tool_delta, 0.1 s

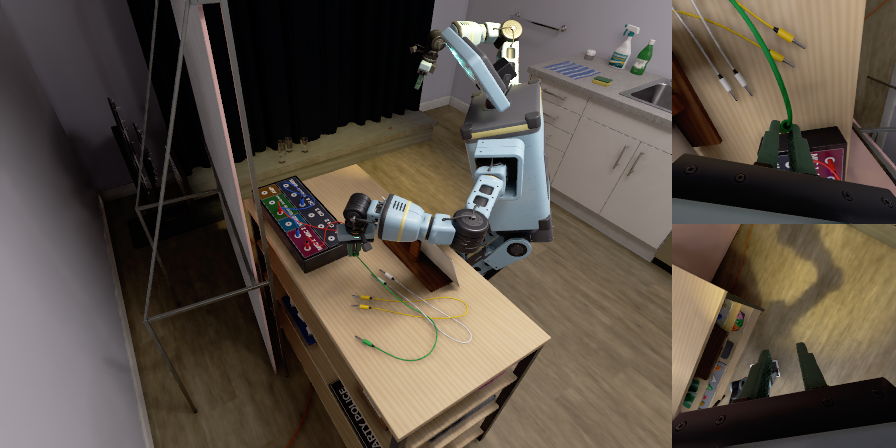R 386 727 1812, -23 97 10, 36 -1 93, 33. L 57 917 899, -2 99 14, -99 -1 -12, 13. Base. Camera 1086, 0 66 75, 100 0 0

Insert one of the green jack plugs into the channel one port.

R500500500 L470506489503513523488 B500500500
